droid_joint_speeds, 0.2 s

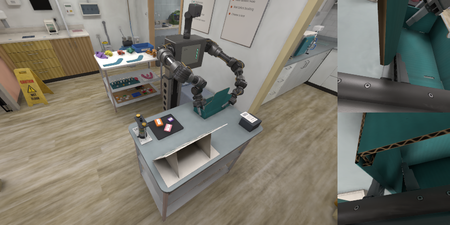R joints 91 15 -123 112 -61 -42 4, 529 -135 857, 52 2 -85, -2 100 1, 32. L joints 62 35 -85 80 -29 28 46, 568 74 880, 4 -90 -43, -100 -3 -2, 2. Torso joints 760. Base. Camera 1120 -905 1659, -61 43 -66, 54 84 4

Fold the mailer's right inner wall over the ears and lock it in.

[0.00, 0.00, 0.00, 0.00, 0.00, 0.00, 0.00, 0.71, 0.00, 0.00, 0.00, 0.00, 0.00, 0.00, 0.00, 1.00, 0.000, 0.000, 0.000, 0.00]
